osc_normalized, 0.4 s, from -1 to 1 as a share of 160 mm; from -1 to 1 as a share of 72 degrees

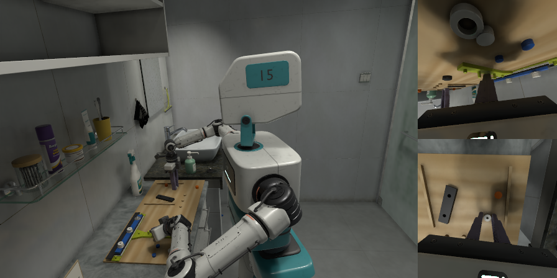R 363 -537 24, 0 0 -100, -38 -93 0, 26. L 458 -149 35, 48 -69 -54, 82 57 0, 0. Base. Camera 296 804 765, -11 -94 -33, -99 13 -7

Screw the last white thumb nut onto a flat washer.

[-0.004, 0.003, 0.018, 0.000, -0.002, 0.000, 0.80, 0.000, 0.000, 0.000, 0.000, 0.000, 0.000, 1.00, 0.000, 0.000, 0.000]
